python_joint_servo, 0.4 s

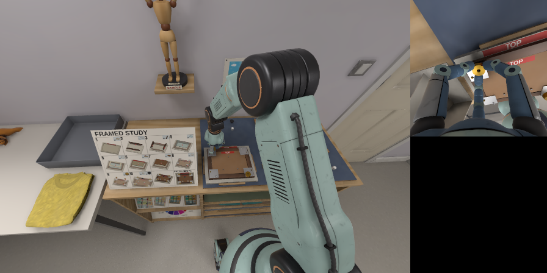R joints -15 40 103 -2 33 156, 479 129 58, 0 0 -100, -76 -65 0, 19, tips 0 -17 145, 15 9 145, -15 9 145. Torso joints 312. Base. Camera 44 205 737, 60 -4 -80, -7 -100 0
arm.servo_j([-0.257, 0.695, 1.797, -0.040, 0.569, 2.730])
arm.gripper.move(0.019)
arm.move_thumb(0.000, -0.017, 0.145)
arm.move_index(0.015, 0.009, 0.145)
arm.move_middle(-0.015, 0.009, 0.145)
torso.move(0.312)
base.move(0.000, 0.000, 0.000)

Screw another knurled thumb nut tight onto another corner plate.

arm.servo_j([-0.256, 0.696, 1.797, -0.037, 0.567, 2.914])
arm.gripper.move(0.026)
arm.move_thumb(0.000, -0.021, 0.146)
arm.move_index(0.018, 0.011, 0.146)
arm.move_middle(-0.019, 0.011, 0.146)
